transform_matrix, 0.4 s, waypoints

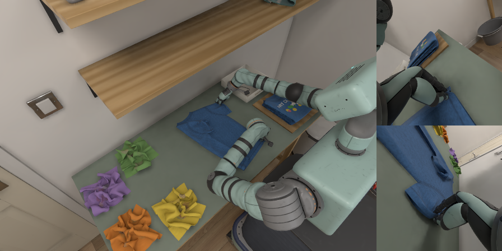R 671 -145 794, 26 0 -97, 11 99 4, 0, tips 11 37 102, 18 46 105, 2 45 104. L 350 -129 793, 0 0 -100, -20 98 0, 0, tips 13 -28 104, 18 -39 105, 3 -38 105. Base. Camera 53 510 1720, 52 -34 -78, -62 -78 -7
right matrix: -0.960 0.114 0.256 0.671 0.120 0.993 0.005 -0.145 -0.253 0.035 -0.967 0.794; gripper: 0.000; thumb: 0.011 0.037 0.102; index: 0.018 0.046 0.105; middle: 0.002 0.045 0.104
left matrix: -0.980 -0.201 0.004 0.350 -0.201 0.980 0.002 -0.129 -0.004 0.001 -1.000 0.793; gripper: 0.000; thumb: 0.013 -0.028 0.104; index: 0.018 -0.039 0.105; middle: 0.003 -0.038 0.105
base: 0.000 0.000 0.000

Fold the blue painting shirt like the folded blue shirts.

right matrix: -0.960 0.114 0.256 0.670 0.119 0.993 0.005 -0.139 -0.254 0.036 -0.967 0.815; thumb: 0.017 0.064 0.086; index: 0.016 0.025 0.093; middle: 0.004 0.035 0.099
left matrix: -0.979 -0.202 0.003 0.349 -0.202 0.979 0.001 -0.124 -0.003 0.001 -1.000 0.807; thumb: 0.017 -0.063 0.085; index: 0.015 -0.017 0.091; middle: 0.005 -0.027 0.097
